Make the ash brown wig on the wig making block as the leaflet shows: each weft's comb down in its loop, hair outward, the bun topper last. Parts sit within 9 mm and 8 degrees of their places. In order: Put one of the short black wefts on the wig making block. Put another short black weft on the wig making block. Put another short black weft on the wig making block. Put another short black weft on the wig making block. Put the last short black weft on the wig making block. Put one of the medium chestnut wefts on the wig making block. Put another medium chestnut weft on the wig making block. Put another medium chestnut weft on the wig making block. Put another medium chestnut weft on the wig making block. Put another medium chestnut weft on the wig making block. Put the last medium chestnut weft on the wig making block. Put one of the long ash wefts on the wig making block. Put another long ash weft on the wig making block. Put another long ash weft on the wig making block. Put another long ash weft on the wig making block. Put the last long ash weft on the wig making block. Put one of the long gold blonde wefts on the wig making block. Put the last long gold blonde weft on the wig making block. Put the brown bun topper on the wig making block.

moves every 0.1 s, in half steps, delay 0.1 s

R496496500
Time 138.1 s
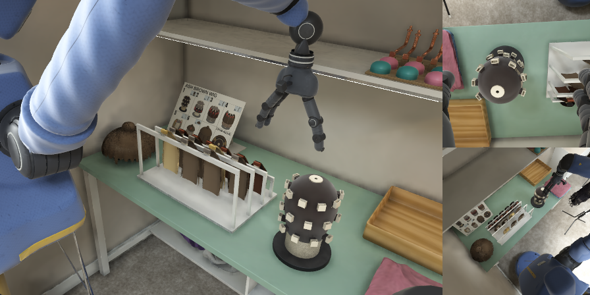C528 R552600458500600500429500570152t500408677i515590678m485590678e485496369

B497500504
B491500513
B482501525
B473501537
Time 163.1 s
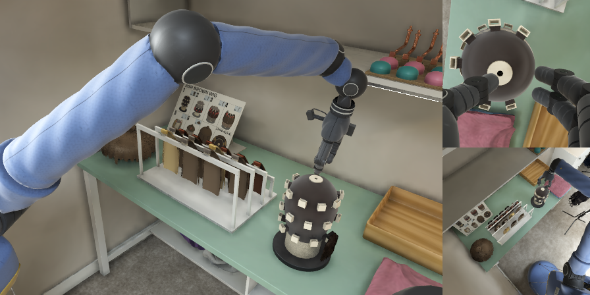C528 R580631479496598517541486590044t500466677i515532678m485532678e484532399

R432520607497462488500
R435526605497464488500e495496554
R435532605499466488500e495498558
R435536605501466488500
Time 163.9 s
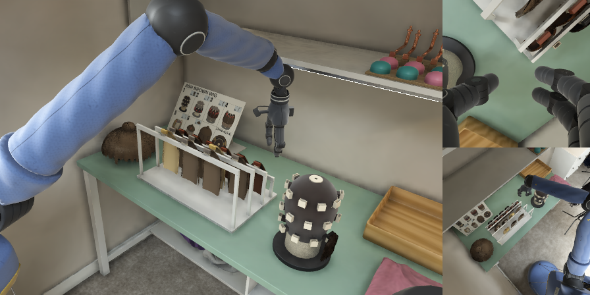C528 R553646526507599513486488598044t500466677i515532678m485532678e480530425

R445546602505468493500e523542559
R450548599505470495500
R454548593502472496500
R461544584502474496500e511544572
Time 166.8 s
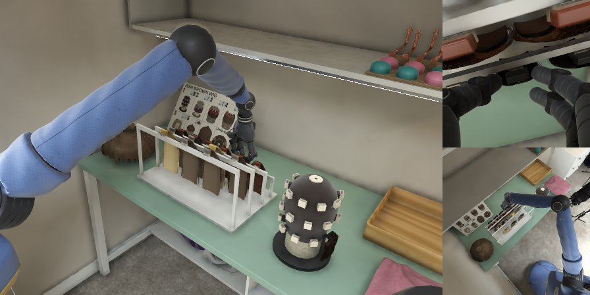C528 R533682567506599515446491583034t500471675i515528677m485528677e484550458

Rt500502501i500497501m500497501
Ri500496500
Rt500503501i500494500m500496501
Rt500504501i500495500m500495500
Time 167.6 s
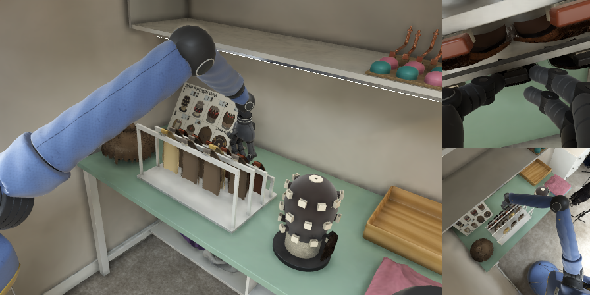C528 R533683567506599515445491583026t500475677i515526678m485521678e484551459

Rt500504499i500493499m500497499
Rt500504499
hold
hold
R498488498
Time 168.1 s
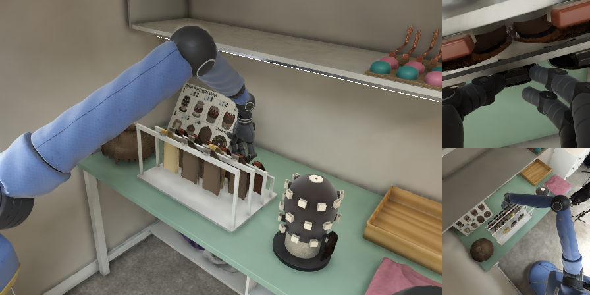C528 R533683567505599515445490583024t500475676i515526679m485518677e485551458

R498474498
R498456500t500504499i500493498
R500444498500502498500t500503499
R515438494507510495500i500495499
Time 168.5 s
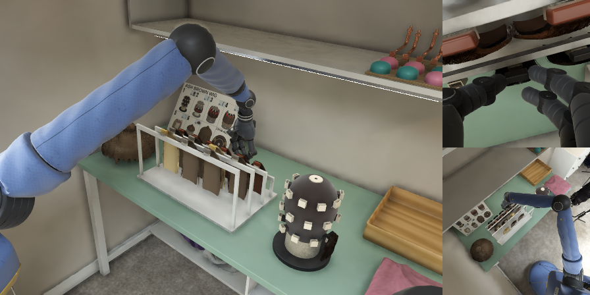C528 R533677567506599515446490583022t500476676i515524678m485518677e483547456

R534434488515518494500e512486455
R550428468519524494500
R554420450519530496500
R547420431516534500500
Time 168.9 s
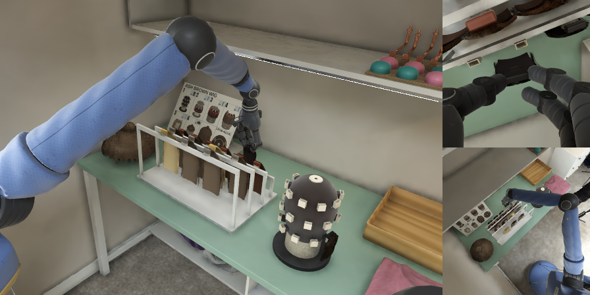C528 R542663563513596525458483589022t500476676i515523679m485518677e487543440

R538424418514534504500e520490402
R531432409511534507500t500503499i500495498m500499500e512488405
R526438404509532509500t500504499i500494498e509492408
R522444402507530511500t500505499m500498500e509498410
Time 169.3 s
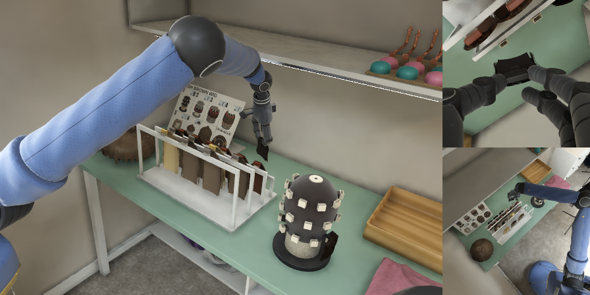C528 R550647545516594531482472594022t500476676i515523679m485518677e490539416

R520444400504530513500i500493498
R517446397503532512500
R515448397503532512500
R515450397504532513500
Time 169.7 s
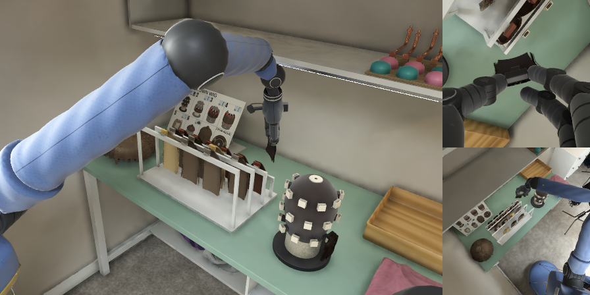C528 R555636523515593532507466594020t500477676i515523679m485516677e490539394

R517450393504532513500t500503499i500494498e494506417
R515452391504532513500m500501500e490502420
R516454389504532513500t500502499i500495499e488506420
R516456385506532513500e486510418
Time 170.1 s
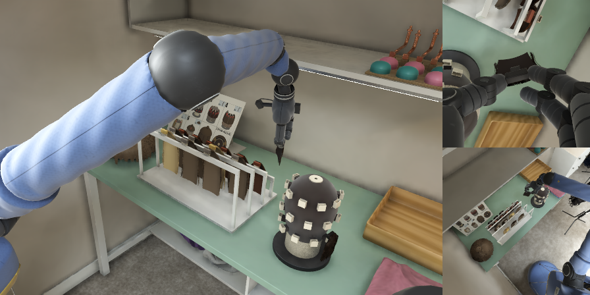C528 R559626500514593534532463587021t500477676i515523679m485516677e487540372

R518462385506532513500m500501500e484514419
R519466381506534513500t500504499e482518417
R522470374508536515500i500494498m500499500e478520415
R526478368510538515500m500499500e477526412
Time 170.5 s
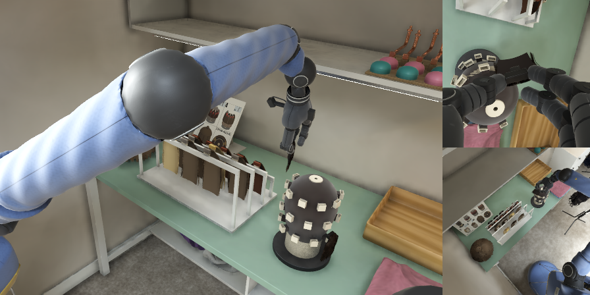C528 R563619475514592537556462573021t500477676i515523679m485517677e482544351

R529488366510538513500
R534502367510540515500
R538516372510540517500
R541534382512540518500t500503499m500501500
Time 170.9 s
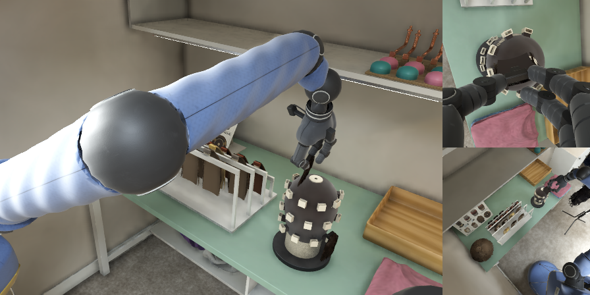C528 R571618447515590541579464550021t500477676i515523679m485516677e477554332

R541550396512542520500i500495498e499560443
R536574418511542524500e511566459
R532590439511540526500
R525608463511540528500t500504499i500494499
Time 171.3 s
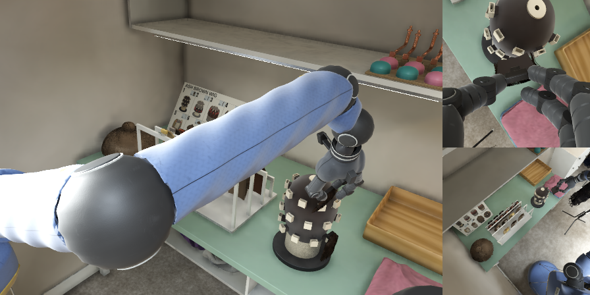C528 R579632426514588546595475519021t500477676i515523678m485517677e477569320

R517622480510542531500m500499500
R504624497508538531500
R495616507507534529500
R488596513505528523500t500503499i500494498
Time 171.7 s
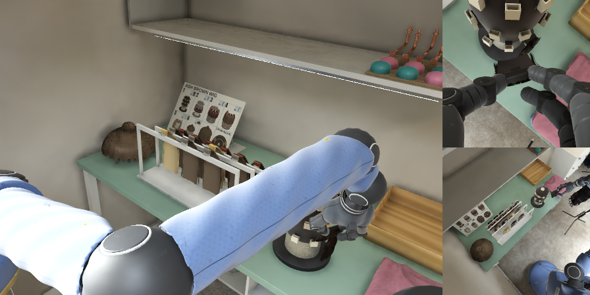C528 R583658422507586550599498490021t500477676i515523679m485517677e484588316

R488580517504522521500t500502499m500501500
R491554527502514514500i500495498
R493530541501508506500
R495514544t500503499
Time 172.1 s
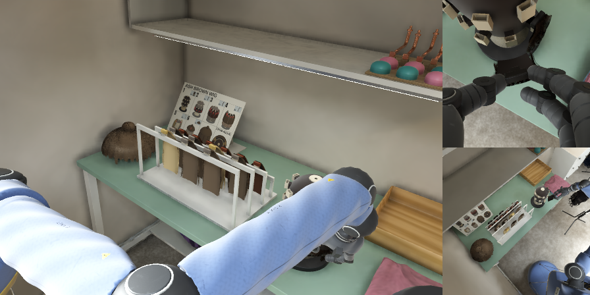C528 R581674427503585552596512475021t500476676i515523679m485517677e487598317

R496504536t500505499i500494498m500499500
R497500524
hold
hold
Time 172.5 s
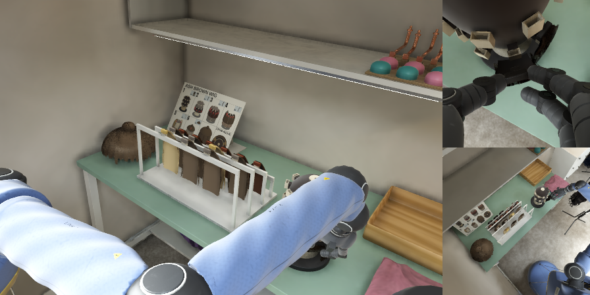C528 R581676433503585552596512475021t500477676i515523679m485517677e490599320

Rt500503499
Ri500494498m500501500
Rt500502499
Ri500495498
R498498504i500495499
Rt500504499
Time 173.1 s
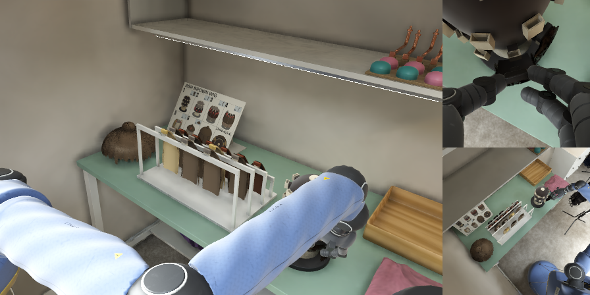C528 R581676433503585552596512475022t500476676i515523678m485517677e490599320

Rt500505499i500494499m500499500
hold
hold
R498496514t500503499i500494498
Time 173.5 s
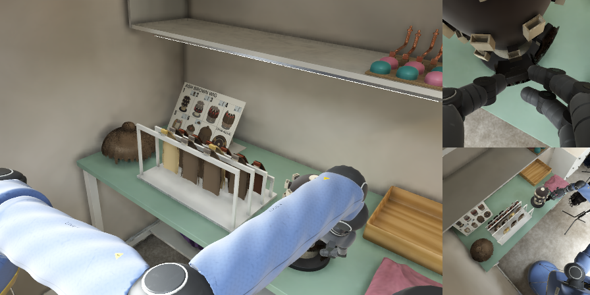C528 R581676434503585552596512475021t500477676i515523679m485517677e490599320

R499498528t500502499i500495498m500501500
R500500534500500502500t500501499m500502500
R500500532t500501500i500496499
R499498528t500502499
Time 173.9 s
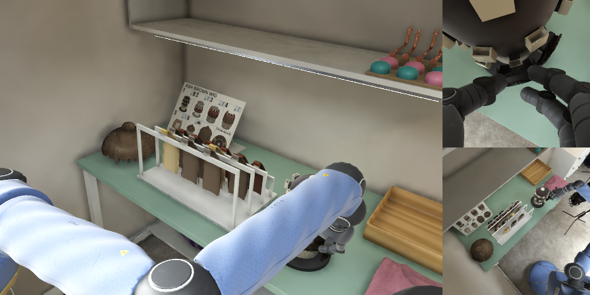C528 R581676439502585552596513475022t500476676i515523678m485517677e493600324

R498498520t500505499i500495499m500499500
R497502512t500506498
R497508506i500494498m500498500
R498510504t500502499i500495498m500500501
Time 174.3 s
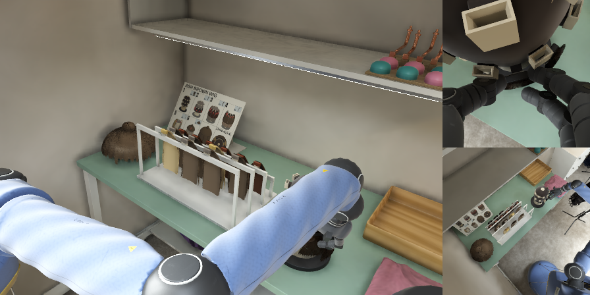C528 R581677443502585552596513475021t500477676i515523679m485517677e494601325

R498510504m500501500
R497506506
R497506506i500495499
R498506504
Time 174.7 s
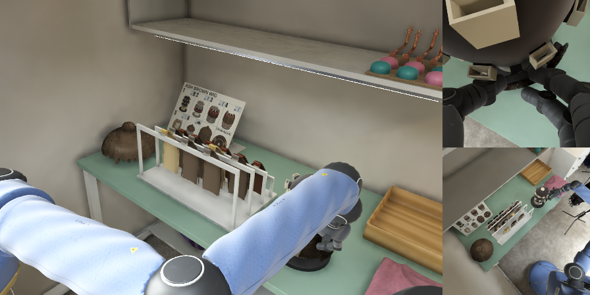C528 R581679443502585552596513475021t500477676i515523678m485518677e494602326

R498506504
hold
Rm500499500
Rt500503499i500494498
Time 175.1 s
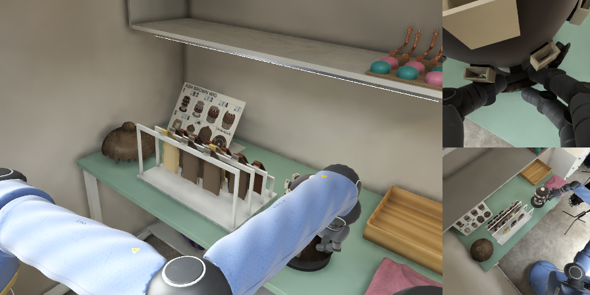C528 R581681444502585552596513475021t500477676i515523679m485518677e494602326

hold
Ri500495499
Rt500501500i500499500
Rt500499500i500501500m500501500
Rt500497500i500502500m500503500
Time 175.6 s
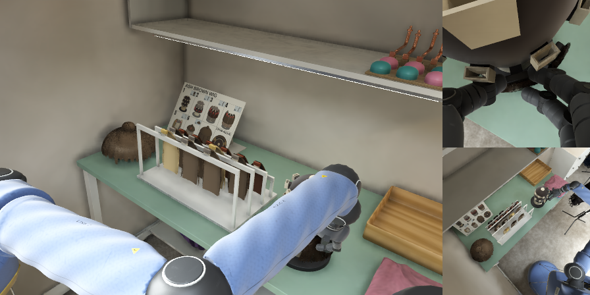C528 R581681444502585552596513475022t500477676i515524679m485518677e494602326

Rt500496500i500503500m500504500
Rt500495500i500504500m500505500
Rt500498500i500504500m500505500
Rt500498500m500506500
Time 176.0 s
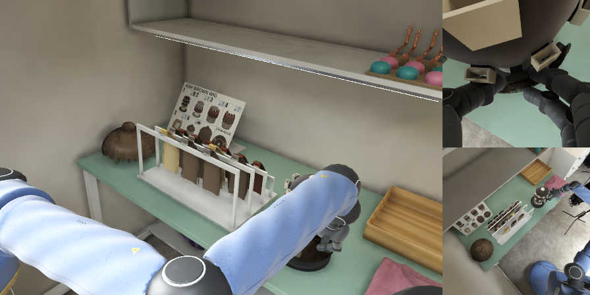C528 R581681444502585552596513475030t500472676i515527679m485522677e494602326

R498496498i500501499
R499492494m500503501
R497484490m500502501
R498480486
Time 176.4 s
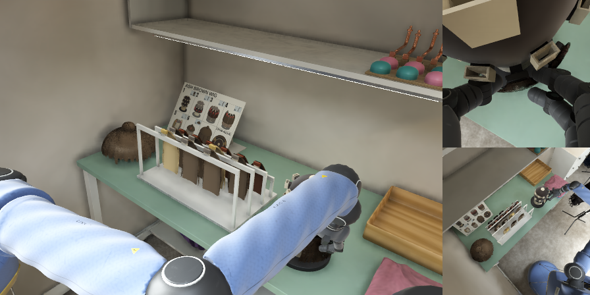C528 R581680443502585552596513475034t500471676i515529678m485527678e494602325

R498476482i500499500
R499474478
R499472476
R499476476
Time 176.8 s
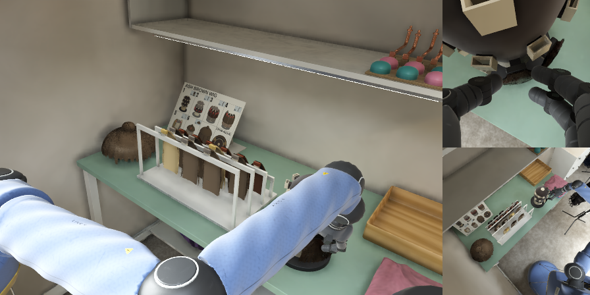C528 R581675439503585552596513475035t500471676i515528678m485528678e492599322

R498480480
R497488488
hold
hold
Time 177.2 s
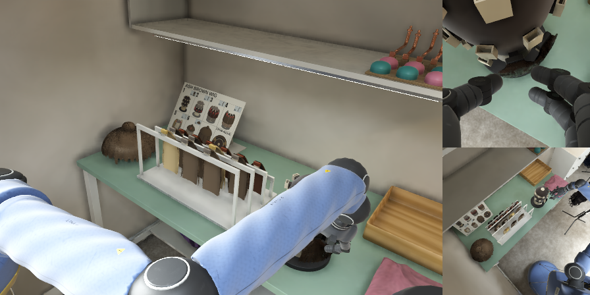C528 R581672435502585552596513475034t500471676i515528678m485528678e490598321

R498496502
R496494501500498500500t500495500i500505500m500505500
R482484496497492496500
R467474490495486491500m500504500
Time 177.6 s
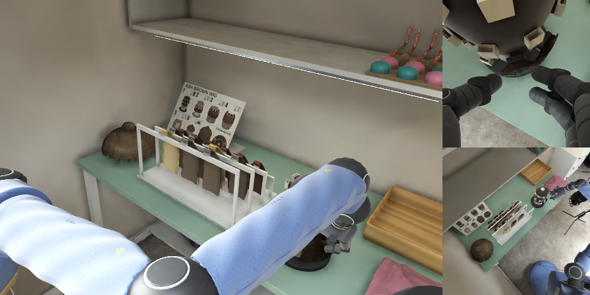C528 R579671434502586552597512477041t500468676i515531678m485531678e490597321

R451462490492480487500
R436452494490474485500
R423444505488468484500
R413440518486462482500
